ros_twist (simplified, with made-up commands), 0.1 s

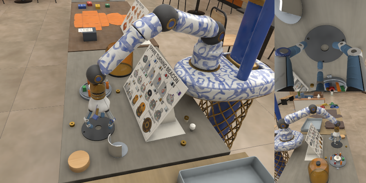R 618 172 46, -1 0 -100, 73 -69 -1, 76, tips 0 -49 147, 40 23 147, -38 22 147. Base. Camera 635 848 722, -20 -77 -60, -97 23 4

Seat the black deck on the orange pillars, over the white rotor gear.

twist: {linear: {x: -0.023, y: 0.017, z: -0.002}, angular: {x: -0.01, y: -0.01, z: 1.06}}
gripper: {position: 0.068}
thumb: {thumb_x: 0.000, thumb_y: -0.018, thumb_z: 0.000}
index: {index_x: 0.000, index_y: 0.000, index_z: 0.000}
middle: {middle_x: 0.000, middle_y: 0.000, middle_z: 0.000}
cmd_vel: {linear: {x: 0.000, y: 0.000}, angular: {z: 0.00}}
